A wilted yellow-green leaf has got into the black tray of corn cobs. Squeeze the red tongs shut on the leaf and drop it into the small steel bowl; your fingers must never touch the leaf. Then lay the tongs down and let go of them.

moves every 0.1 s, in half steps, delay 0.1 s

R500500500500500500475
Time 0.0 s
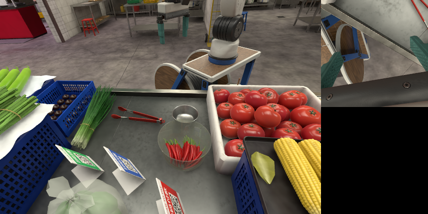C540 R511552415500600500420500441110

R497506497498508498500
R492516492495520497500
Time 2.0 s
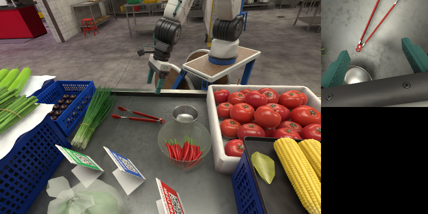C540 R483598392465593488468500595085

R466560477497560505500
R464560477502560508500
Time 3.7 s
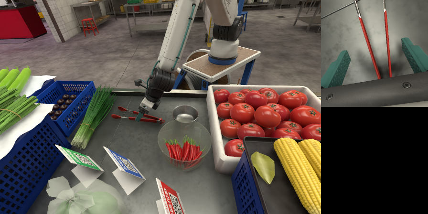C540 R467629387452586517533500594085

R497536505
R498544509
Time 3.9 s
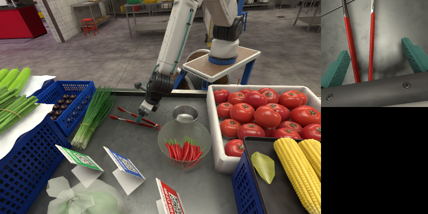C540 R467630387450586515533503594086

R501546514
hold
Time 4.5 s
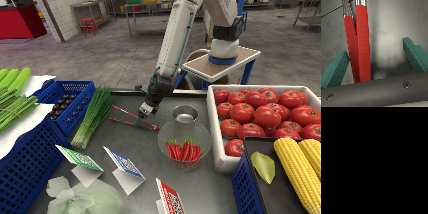C540 R466635387451586515533503594085

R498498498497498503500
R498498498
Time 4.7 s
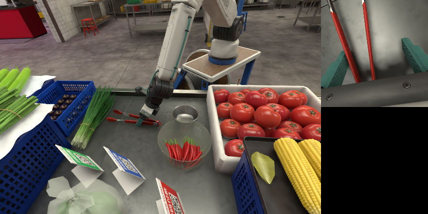C540 R467636388452586517533500594085

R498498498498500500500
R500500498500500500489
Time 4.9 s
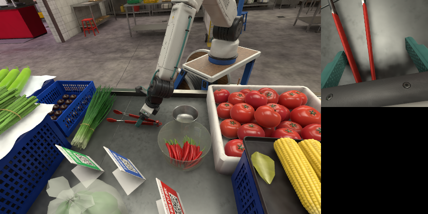C540 R466636388451586516533501594095

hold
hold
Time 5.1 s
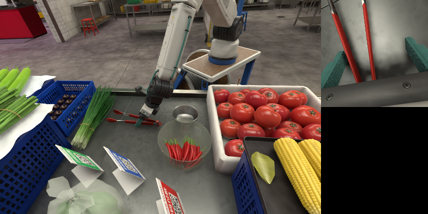C540 R466636388451586517533501594096

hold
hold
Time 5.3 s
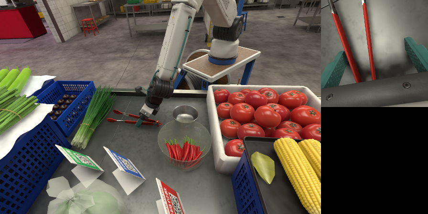C540 R467636388451586516533501594085

R497482486498500500500
R497468478
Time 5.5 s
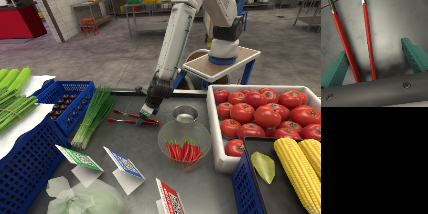C540 R466636388451586516533501594084

R499470484
R499480496
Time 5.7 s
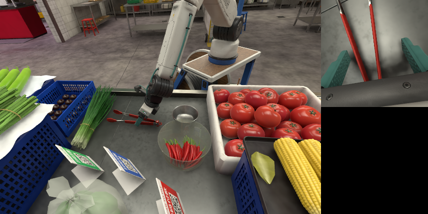C540 R466631385451586516533502594084

R498480500
R500476500
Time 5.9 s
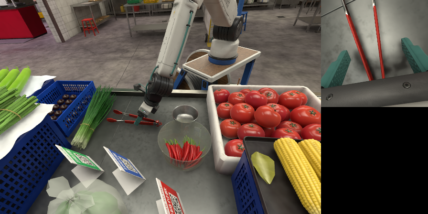C540 R466630385451586516533502594084

R501470496
R500466492
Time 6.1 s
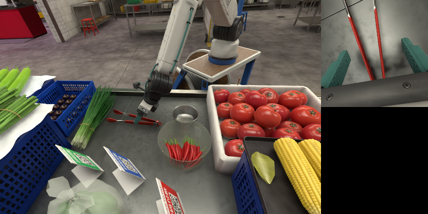C540 R466627384451586516533502594084

R498468490
R500476490
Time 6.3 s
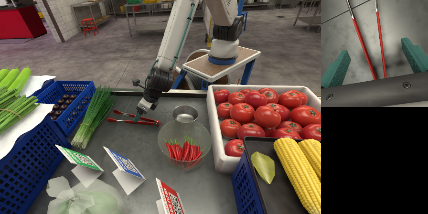C540 R466623383451586516533502594084

R501488494
hold
